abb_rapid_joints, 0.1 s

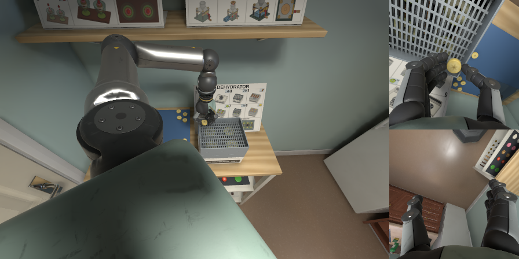R joints -36 139 49 110 -76 36 58, 489 -272 459, 0 0 -100, 0 100 0, 126, tips 0 -75 145, 23 74 147, 0 74 147, -23 74 147. L joints 79 82 -90 112 -81 -5 107, 403 463 206, 1 0 -100, -98 20 0, 27, tips 0 23 144, 23 -20 146, 0 -22 146, -23 -21 146. Torso joints 923. Base. Head 58 52. Camera 95 65 783, 33 52 -79, 85 -53 0
T_ROB_R: MoveAbsJ [-35.5,138.9,48.6,109.6,-76.4,35.6,58.1], vmax, fine, tool0;
T_ROB_R: g_MoveTo 126.1;
T_ROB_R: Set_thumb [0.0,-75.3,145.1];
T_ROB_R: Set_index [23.0,73.6,146.7];
T_ROB_R: Set_middle [0.0,73.6,146.7];
T_ROB_R: Set_ring [-23.0,73.6,146.7];
T_ROB_L: MoveAbsJ [79.5,82.5,-89.7,111.5,-80.7,-5.4,107.3], vmax, fine, tool0;
T_ROB_L: g_MoveTo 27.3;
T_ROB_L: Set_thumb [0.0,23.1,144.3];
T_ROB_L: Set_index [23.0,-20.3,145.7];
T_ROB_L: Set_middle [0.0,-21.9,146.3];
T_ROB_L: Set_ring [-23.0,-20.8,145.7];
Set_torso [923.2];
Set_base [0.0,0.0,0.0];
Set_head [57.7,52.1];

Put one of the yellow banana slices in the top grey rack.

T_ROB_R: MoveAbsJ [-35.6,138.9,48.6,109.6,-76.4,35.6,58.1], vmax, fine, tool0;
T_ROB_L: MoveAbsJ [79.9,80.2,-92.5,118.1,-79.7,-7.7,129.5], vmax, fine, tool0;
T_ROB_L: g_MoveTo 23.6;
T_ROB_L: Set_thumb [0.0,21.7,144.1];
T_ROB_L: Set_index [23.0,-20.0,145.6];
T_ROB_L: Set_middle [0.0,-19.5,145.7];
T_ROB_L: Set_ring [-23.0,-20.4,145.6];
